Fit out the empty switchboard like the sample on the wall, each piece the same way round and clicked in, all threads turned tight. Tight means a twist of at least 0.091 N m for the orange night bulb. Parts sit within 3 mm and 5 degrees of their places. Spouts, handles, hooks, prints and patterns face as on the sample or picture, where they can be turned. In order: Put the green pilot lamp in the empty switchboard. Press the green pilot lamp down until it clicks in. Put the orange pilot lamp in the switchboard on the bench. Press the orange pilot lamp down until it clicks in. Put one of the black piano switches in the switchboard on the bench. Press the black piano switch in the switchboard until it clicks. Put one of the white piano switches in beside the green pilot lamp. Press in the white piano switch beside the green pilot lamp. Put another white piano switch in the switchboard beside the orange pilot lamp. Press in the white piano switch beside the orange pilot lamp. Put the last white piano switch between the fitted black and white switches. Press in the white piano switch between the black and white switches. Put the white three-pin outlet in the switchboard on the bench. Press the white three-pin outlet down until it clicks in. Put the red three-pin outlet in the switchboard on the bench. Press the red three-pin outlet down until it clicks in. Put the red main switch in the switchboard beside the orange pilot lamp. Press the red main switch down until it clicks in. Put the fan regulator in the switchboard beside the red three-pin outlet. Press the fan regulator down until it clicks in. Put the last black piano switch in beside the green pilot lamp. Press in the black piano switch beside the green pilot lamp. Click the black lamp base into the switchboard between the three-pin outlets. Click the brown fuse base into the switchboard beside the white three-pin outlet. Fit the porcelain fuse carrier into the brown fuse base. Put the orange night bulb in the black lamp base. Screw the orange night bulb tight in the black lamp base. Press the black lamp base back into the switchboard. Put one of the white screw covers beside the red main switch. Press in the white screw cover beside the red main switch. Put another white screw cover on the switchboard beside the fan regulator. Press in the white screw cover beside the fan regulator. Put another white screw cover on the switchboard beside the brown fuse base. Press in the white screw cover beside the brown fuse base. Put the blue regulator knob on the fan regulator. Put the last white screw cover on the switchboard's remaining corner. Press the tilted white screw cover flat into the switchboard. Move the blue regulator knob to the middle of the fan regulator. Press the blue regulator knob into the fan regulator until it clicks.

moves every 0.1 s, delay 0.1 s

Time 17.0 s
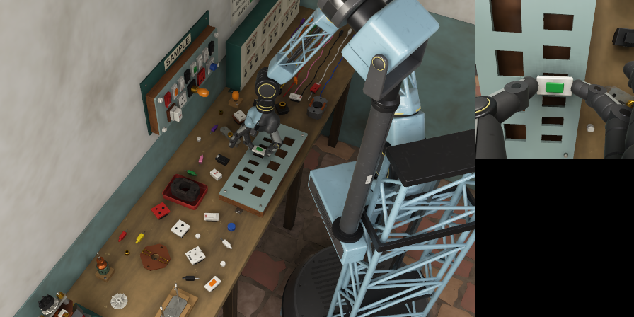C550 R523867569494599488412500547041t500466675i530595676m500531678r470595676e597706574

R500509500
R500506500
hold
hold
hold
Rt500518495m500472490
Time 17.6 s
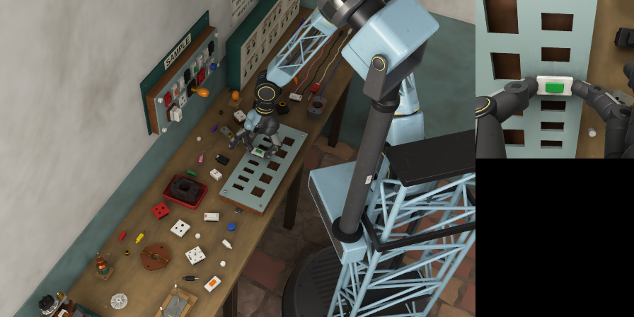C550 R523869569493599488412500547042t500466675i530595676m500531678r470595676e596707575

Rt500506499m500490498
Rt500499500m500500501
Rm500501500
hold
Rt500499500m500500499
Rt500497500m500502500
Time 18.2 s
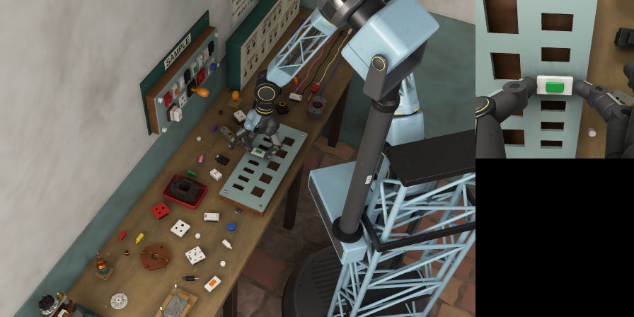C550 R523869569493599488412500547046t500464675i530595676m500534678r470595676e596707575

Rt500496500m500503500
hold
Ri500512494m500503500r500512494
R500500500i500517491r500517491
R502493499i500517490r500517490
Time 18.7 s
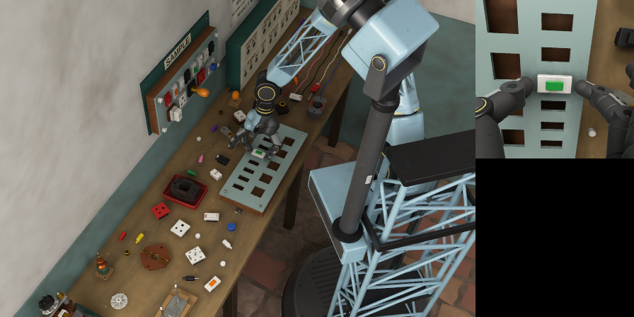C550 R523869569493599488412500547053t500461675i530604671m500537678r470604671e596707575

R505486498i500516489r500516489
R518489492i500513491r500513491e521488488
R528498486i500510493r500510493e520488488
R521508489i500505496r500505496
R507516496i500502498r500502498
